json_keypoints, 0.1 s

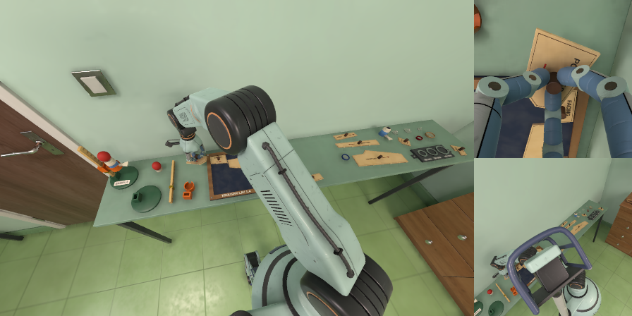R 517 318 86, 0 1 -100, 88 -48 0, 11, tips 0 -12 147, 12 7 147, -12 7 147. Base. Camera 43 198 713, 57 -10 -82, -17 -98 0
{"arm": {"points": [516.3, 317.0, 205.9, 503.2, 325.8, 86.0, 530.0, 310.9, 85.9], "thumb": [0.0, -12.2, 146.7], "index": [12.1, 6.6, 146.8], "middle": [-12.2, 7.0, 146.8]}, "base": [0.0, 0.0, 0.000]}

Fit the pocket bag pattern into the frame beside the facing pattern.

{"arm": {"points": [496.0, 264.2, 207.2, 486.6, 268.2, 87.2, 505.6, 261.7, 87.2], "thumb": [0.0, -7.5, 144.6], "index": [6.6, 3.1, 143.8], "middle": [-6.7, 3.4, 143.8]}}
